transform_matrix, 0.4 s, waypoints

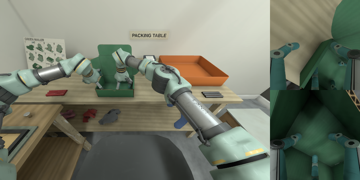R 621 94 20, 10 6 -99, -16 99 4, 82, tips 0 -50 147, 42 24 145, -43 24 147. L 616 268 75, 56 9 -82, 79 -35 50, 96, tips 0 56 146, 48 -28 146, -49 -28 147. Base. Head 0 42. Camera 109 2 457, 74 0 -67, 0 -100 0
right matrix: -0.982 -0.159 0.103 0.621 -0.154 0.986 0.059 0.094 -0.111 0.042 -0.993 0.020; gripper: 0.082; thumb: 0.000 -0.050 0.147; index: 0.042 0.024 0.145; middle: -0.043 0.024 0.147
left matrix: 0.248 0.790 0.561 0.616 0.932 -0.353 0.085 0.268 0.265 0.501 -0.824 0.075; gripper: 0.096; thumb: 0.000 0.056 0.146; index: 0.048 -0.028 0.146; middle: -0.049 -0.028 0.147
base: 0.000 0.000 0.000
head: -0.001 0.735

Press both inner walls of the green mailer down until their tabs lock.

right matrix: -0.982 -0.158 0.107 0.621 -0.153 0.987 0.056 0.094 -0.114 0.038 -0.993 0.009; gripper: 0.083; index: 0.043 0.025 0.146; middle: -0.043 0.025 0.147
left matrix: 0.229 0.797 0.559 0.616 0.940 -0.331 0.087 0.270 0.254 0.505 -0.825 0.073; gripper: 0.095; thumb: 0.000 0.055 0.146; middle: -0.049 -0.029 0.147
head: 0.002 0.735
